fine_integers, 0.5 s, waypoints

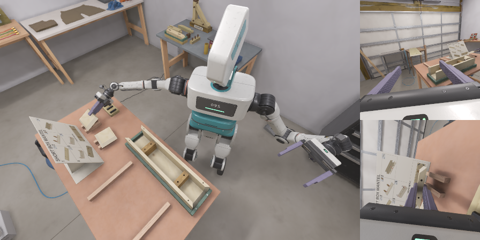R 249 -829 109, 80 -41 -43, -42 13 -90, 17. L 352 372 341, 67 -74 -7, -74 -68 1, 128. Base. Camera 725 22 1015, -55 -21 -81, -32 95 -2
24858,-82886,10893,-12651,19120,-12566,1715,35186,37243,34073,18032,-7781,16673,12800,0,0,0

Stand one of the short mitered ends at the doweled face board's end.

31755,-74811,17477,-19969,18227,-11225,0,35186,37256,34065,18050,-7778,16672,12800,-26,0,0
